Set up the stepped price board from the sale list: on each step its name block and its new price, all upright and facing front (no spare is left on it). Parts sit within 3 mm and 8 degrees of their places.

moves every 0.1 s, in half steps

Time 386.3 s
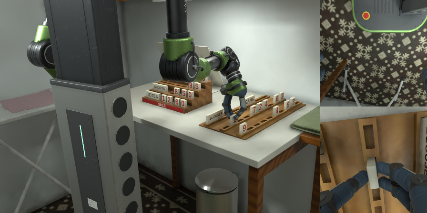C519 R572624559492600501433494574008t500486646i512511647m488512647e517557502 L431659572502600502434503425126t500575645i512426647m488426647e400546535

R493456505523506496500t500529482i500479488m500480489
R484450516531512497500t500530481i500477487m500478488
R469448536533520498500t500529483i500476488
R457448558532528499500t500527484i500475487m500477488
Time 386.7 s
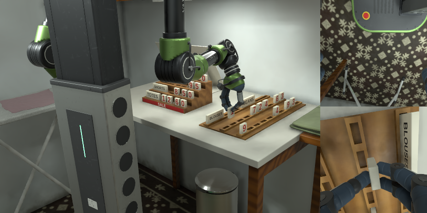C519 R569616563494598516439484577005t500489644i512511647m488512646e513557497 L431659572502600502434503425126t500575645i512426647m488426647e400546535

R443456578528536504500
R437464591526540507500
R435470594524542511500
R435474594523542513500
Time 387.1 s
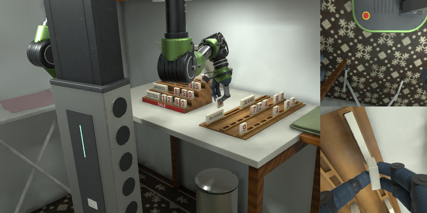C519 R559610577497595531457470585005t500489644i512511647m488512646e515557497 L431659572502600502434503425126t500575645i512426647m488426647e400546535

R434476591525542513500
R435478590525542513500
R436480588524542515500
R437480586521542516500
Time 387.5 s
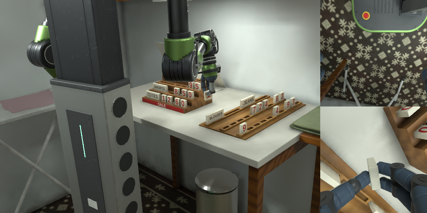C519 R549607592499590544480457588005t500489644i512511647m488512646e518557501 L431659572502600502434503425126t500575645i512426647m488426647e400546535

R437480589520542518500
R436480588518542517500
R437478591515544518500
R435478590510544519500
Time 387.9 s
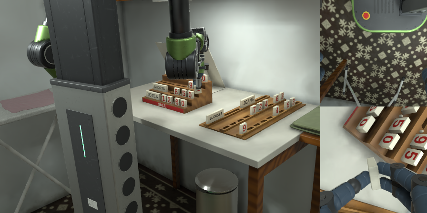C519 R539603607503585552505448585005t500489644i512511647m488512646e520557508 L431659572502600502434503425126t500575645i512426647m488426647e400546535

R434478591507544520500
R433476593503544520500
R432476595500546521500
R434474596497546519500
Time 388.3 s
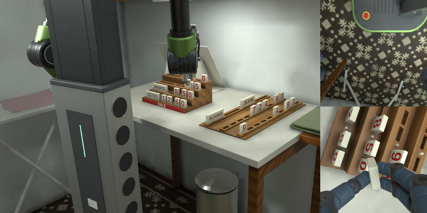C519 R528600622507585552532449580005t500489644i512511647m488512646e521556520 L431659572502600502434503425126t500575645i512426647m488426647e400546535

R431474597494546519500
R429476600492544518500
R426484605491544516500
R426498605490544515500t500526485m500476488
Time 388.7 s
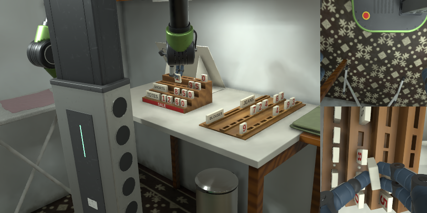C519 R517597638512588545555456571005t500489644i512511647m488512646e520551537 L431659572502600502434503425126t500575645i512426647m488426647e400546535

R436524588486540513500
R452552567480534512500
R472564539472522510500
R487562520466512509500
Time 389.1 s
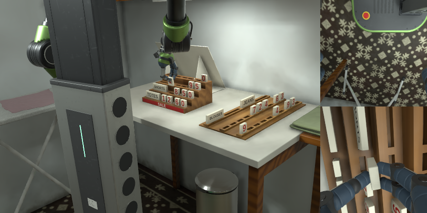C519 R510605649514594532569468565005t500489644i512511647m488512646e517543554 L431659572502600502434503425126t500575645i512426647m488426647e400546535

R496552507468504508500
R500538500476502507500
R500524496486500504500
hold
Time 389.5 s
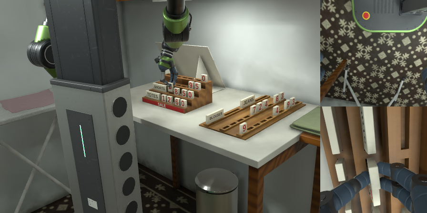C519 R509611649511598519571479567005t500489644i512511647m488512646e518535566 L431659572502600502434502425126t500575645i512426647m488426647e400546535

hold
hold
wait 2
Rt500526486i500474486
hold
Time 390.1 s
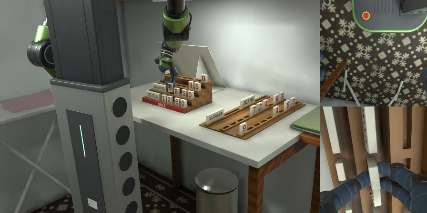C519 R509612649511598519571479568005t500489644i512511647m488512646e518534566 L431659572502600502434502425126t500575645i512426647m488426647e400546535

R502498496
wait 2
R503498495499502502500
R504500493499508502500
R507504492501510503500
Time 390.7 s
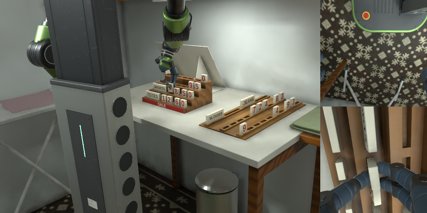C519 R510612649511598518572480567005t500489644i512511647m488512646e518535566 L431659572502600502434503425126t500575645i512426647m488426647e400546535

R504508493
R503512495
R500514496500502500500
R501514498
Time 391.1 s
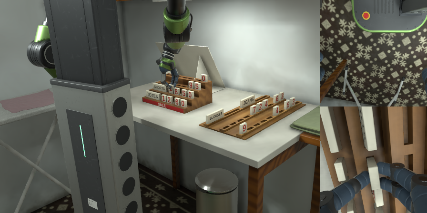C519 R510613648510598518574480564005t500489644i512511647m488512646e518535565 L431659572502600502434503425126t500575645i512426647m488426647e400546535

R501514498
R502514496
hold
hold
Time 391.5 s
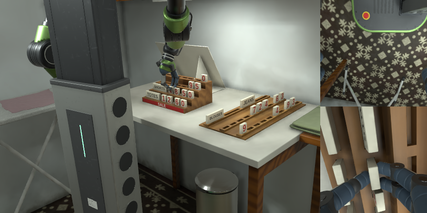C519 R510616648511598518574480564005t500489644i512511646m488512646e518534566 L431660572502600502434502425126t500575645i512426647m488426647e400546535

hold
hold
Rt500515493i500485493m500486494
Rt500501500i500498500m500499500
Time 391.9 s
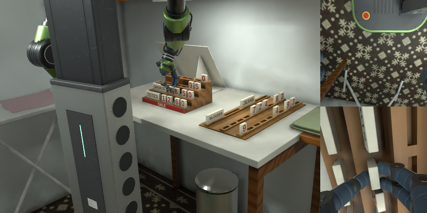C519 R510616648511598518574480564006t500489644i512511647m488512646e518534566 L431659572502600502434503425126t500575645i512426647m488426647e400546535

Rt500499500i500501500m500501500
Rt500498500i500503500m500503500
hold
hold
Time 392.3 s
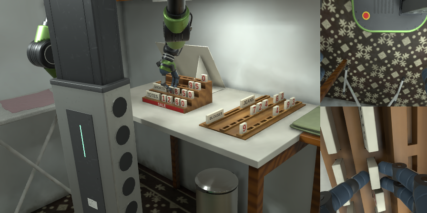C519 R510616648511598518574480564011t500486645i512514647m488515646e518534566 L431659572502600502434503425126t500575645i512426647m488426647e400546535

R499492497t500493500i500507500m500506500
R499478497504500500500
R499464497511500497500t500494501
R500450496524500493500t500497501
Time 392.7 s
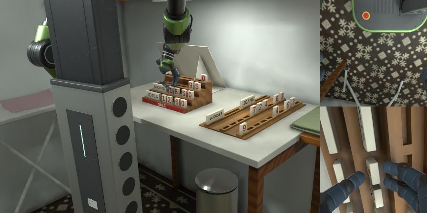C519 R510613648511597521574478563024t500480645i512520647m488520646e518536564 L431659572502600502434502425126t500575645i512426647m488426647e400546535

R506438489531496490500
R519424483533486491500t500499500
R543424471528474490500
R574438456522462489500
